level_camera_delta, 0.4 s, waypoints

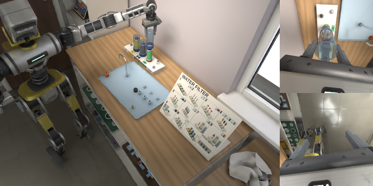R -608 813 582, 0 100 0, -67 0 -74, 110. L 75 841 1322, 0 100 0, -91 0 -42, 55. Base. Camera 1111, 0 74 67, 100 0 0

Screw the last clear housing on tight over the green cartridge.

R500500500 L500559500500500500490 B500500500
